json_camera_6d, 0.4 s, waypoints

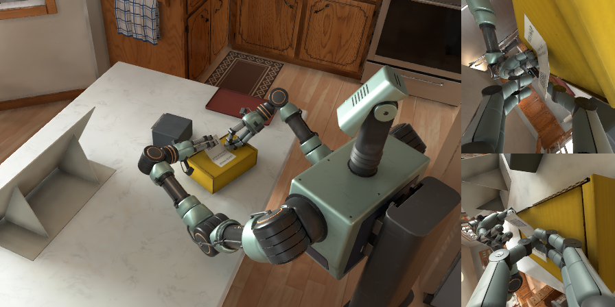R -5 -32 1612, -74 67 4, 44 44 78, 0, tips 0 -7 145, 12 2 146, -12 1 146. L -80 -33 1572, 70 -23 67, -60 32 73, 20, tips 0 19 145, 12 -17 147, -12 -18 147. Base. Camera 2073, 4 -74 -67
{"right": {"position": [-0.005, -0.032, 1.612], "rotation": [-0.508, -0.596, 0.622, 0.444, 0.437, 0.782], "gripper": 0.000, "thumb": [0.000, -0.007, 0.145], "index": [0.012, 0.002, 0.146], "middle": [-0.012, 0.001, 0.146]}, "left": {"position": [-0.080, -0.033, 1.572], "rotation": [0.381, 0.921, -0.083, -0.601, 0.316, 0.734], "gripper": 0.020, "thumb": [0.000, 0.019, 0.145], "index": [0.012, -0.017, 0.147], "middle": [-0.012, -0.018, 0.147]}, "base": [0.000, 0.000, 0.000]}

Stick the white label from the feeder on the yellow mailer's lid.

{"right": {"position": [-0.006, -0.031, 1.613], "rotation": [-0.508, -0.596, 0.622, 0.444, 0.438, 0.782], "gripper": 0.000, "thumb": [0.000, -0.005, 0.144], "index": [0.012, 0.002, 0.146], "middle": [-0.012, 0.001, 0.145]}, "left": {"position": [-0.082, -0.032, 1.574], "rotation": [0.377, 0.923, -0.077, -0.605, 0.308, 0.734], "gripper": 0.009, "thumb": [0.000, 0.014, 0.145], "index": [0.012, -0.011, 0.147], "middle": [-0.012, -0.013, 0.147]}, "base": [0.000, 0.000, 0.000]}
